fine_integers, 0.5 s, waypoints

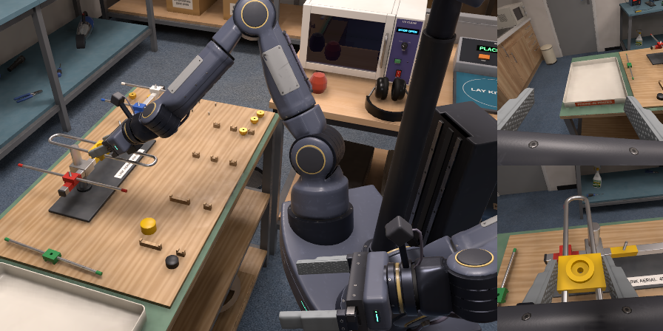R 548 -444 224, 67 -49 -56, -59 -81 1, 53. L 295 255 421, 84 -44 -31, -52 -81 -27, 110. Base. Camera 484 637 972, -23 -75 -62, -96 28 1
54841,-44400,22389,24129,-7889,12801,5296,29468,25542,42145,22745,-9144,17725,11000,0,0,0

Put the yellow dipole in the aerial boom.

52405,-53626,18746,24293,-7660,12869,4358,29457,25497,42158,22757,-9152,17731,11000,-9,-11,0
